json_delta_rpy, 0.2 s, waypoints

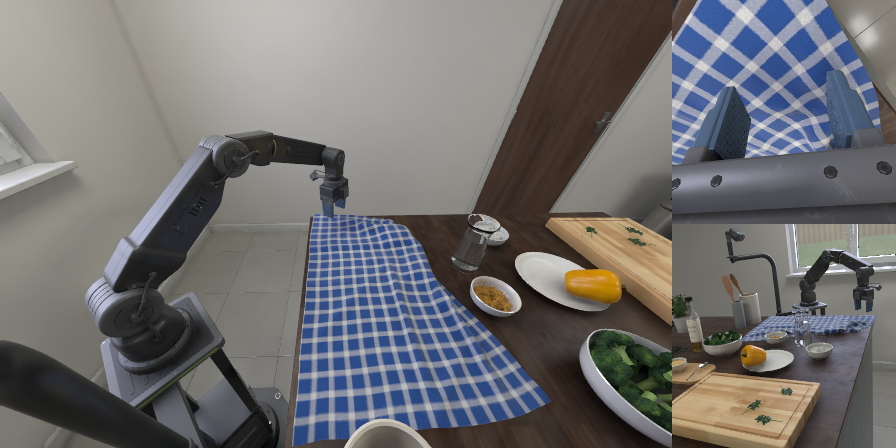R 568 25 65, 0 0 -100, 98 18 0, 63. Camera 83 -440 492, 59 55 -59, 69 -73 0

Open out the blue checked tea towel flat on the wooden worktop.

{"arm": {"position": {"x": 29.7, "y": -18.9, "z": -1.0}, "rotation": {"roll": 2.2, "pitch": -0.4, "yaw": -19.5}, "grip": 0.47}}
